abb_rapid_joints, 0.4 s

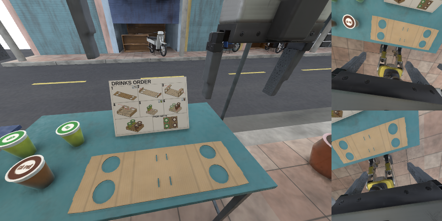R joints 121 42 -72 111 -51 115 -99, 302 -159 399, 0 0 -100, 0 -100 0, 110. L joints 137 35 -85 95 135 -115 73, 313 136 464, 0 0 -100, 0 -100 0, 110. Torso joints 376. Base. Head -6 35. Camera 128 -9 486, 81 -8 -58, -10 -100 0
T_ROB_R: MoveAbsJ [120.7,42.3,-71.8,110.6,-51.5,115.2,-98.9], vmax, fine, tool0;
T_ROB_R: g_MoveTo 110.0;
T_ROB_L: MoveAbsJ [136.9,34.7,-84.7,94.9,134.9,-115.0,72.6], vmax, fine, tool0;
T_ROB_L: g_MoveTo 110.0;
Set_torso [375.9];
Set_base [0.0,0.0,0.0];
Set_head [-5.6,35.3];

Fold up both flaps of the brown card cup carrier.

T_ROB_R: MoveAbsJ [120.7,42.5,-71.7,110.8,-51.4,115.1,-98.9], vmax, fine, tool0;
T_ROB_L: MoveAbsJ [136.9,34.6,-84.7,94.8,134.9,-115.0,72.7], vmax, fine, tool0;
Set_base [6.6,0.0,2.4];
